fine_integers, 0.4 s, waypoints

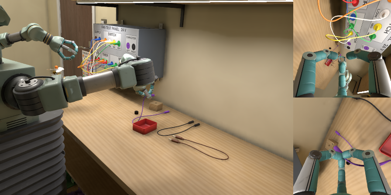R 666 -234 131, 62 -12 -77, -75 19 -63, 1, tips 0 -7 130, 8 3 133, -9 4 133. L 554 212 302, 69 -53 -49, 70 31 64, 24, tips 0 20 133, 17 -10 133, -18 -10 133. Base. Camera -361 -955 533, 77 56 -31, 60 -80 5
66575,-23414,13128,-16169,20406,-7067,135,0,-716,12989,849,318,13290,-910,365,13270,55352,21162,30178,14169,15335,1081,2425,0,1997,13289,1716,-1033,13307,-1755,-1035,13266,0,0,0

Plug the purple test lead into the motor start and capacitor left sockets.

53372,-15313,19183,-16121,19600,-7023,0,0,-150,12664,-559,-298,12169,474,-254,12138,55353,21175,30180,14162,15344,1071,2410,0,1996,13290,1740,-1040,13325,-1737,-1034,13265,-2,8,-3
